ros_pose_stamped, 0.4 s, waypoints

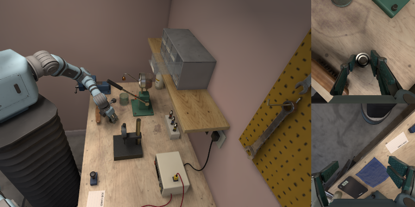R 553 -212 226, 0 0 -100, 0 100 0, 120. L 220 434 25, 0 34 -94, 100 0 0, 41. Camera 859 -161 928, -36 66 -66, 83 56 10
right_pose: {position: {x: 0.5531, y: -0.2120, z: 0.2265}, orientation: {x: 0.000, y: 1.000, z: -0.001, w: 0.001}}
right_gripper: {position: 0.1199}
left_pose: {position: {x: 0.2200, y: 0.4344, z: 0.0247}, orientation: {x: -0.698, y: -0.695, z: -0.124, w: 0.122}}
left_gripper: {position: 0.0407}

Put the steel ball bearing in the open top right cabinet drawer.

right_pose: {position: {x: 0.5533, y: -0.2118, z: 0.2265}, orientation: {x: 0.000, y: 1.000, z: -0.001, w: 0.001}}
left_pose: {position: {x: 0.2213, y: 0.4320, z: 0.0335}, orientation: {x: -0.698, y: -0.695, z: -0.123, w: 0.122}}
left_gripper: {position: 0.0314}
